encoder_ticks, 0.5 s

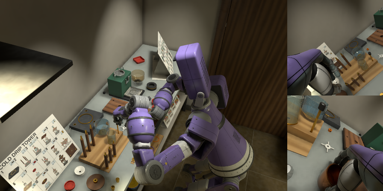R joints 98 33 -98 123 29 -95 108, 450 -68 46, 0 0 -100, 96 -26 0, 50, tips 15 13 124, 24 79 125, 6 78 125, -10 41 64. L joints 133 72 -60 125 92 -97 44, 419 251 401, 0 0 -100, -99 15 0, 15, tips 15 -32 124, 24 -62 126, 6 -62 125, -10 -40 66. Torso joints 389. Base. Camera -16 1030 1313, 30 -71 -64, -92 -39 1
3165,2428,930,3444,2376,966,3275,50,15,13,124,24,79,125,6,78,125,-10,41,64,3565,2868,1365,3465,3098,948,2551,15,15,-32,124,24,-62,126,6,-62,125,-10,-40,66,389,0,0,2048

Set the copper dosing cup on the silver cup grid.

3199,2435,978,3486,2434,919,3258,34,16,28,122,23,70,124,6,70,123,-10,41,59,3565,2868,1365,3465,3098,948,2551,15,15,-32,124,24,-62,126,6,-62,125,-10,-40,66,389,0,0,2048
